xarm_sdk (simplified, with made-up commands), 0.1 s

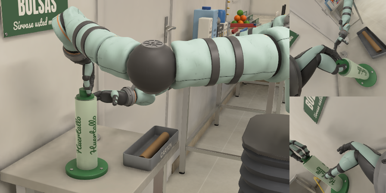R 614 63 158, -18 98 1, 98 18 -1, 76, tips 12 -5 105, 18 83 105, 4 84 105. L 583 192 234, 0 -1 -100, -34 94 0, 18, tips 21 -24 104, 18 -53 104, 3 -57 104. Base. Camera 75 1046 519, 36 -89 -29, -92 -38 2
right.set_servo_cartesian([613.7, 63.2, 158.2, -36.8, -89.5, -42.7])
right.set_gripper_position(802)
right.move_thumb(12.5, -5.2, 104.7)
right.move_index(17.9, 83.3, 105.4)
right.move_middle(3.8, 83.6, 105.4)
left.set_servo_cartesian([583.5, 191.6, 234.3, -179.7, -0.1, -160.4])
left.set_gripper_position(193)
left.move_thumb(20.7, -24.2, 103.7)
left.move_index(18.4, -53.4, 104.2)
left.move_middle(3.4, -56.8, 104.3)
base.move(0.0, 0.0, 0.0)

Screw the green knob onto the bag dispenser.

right.set_servo_cartesian([615.1, 63.5, 157.2, -44.2, -89.5, -35.3])
right.set_gripper_position(805)
right.move_thumb(12.6, -6.0, 104.5)
right.move_index(17.8, 83.3, 105.4)
right.move_middle(3.8, 83.8, 105.4)
left.set_servo_cartesian([587.4, 193.6, 234.4, -180.3, -0.1, -157.2])
left.set_gripper_position(211)
left.move_thumb(20.2, -23.4, 103.7)
left.move_index(18.4, -55.0, 104.3)
left.move_middle(3.3, -58.2, 104.3)
base.move(0.2, 0.0, 0.0)
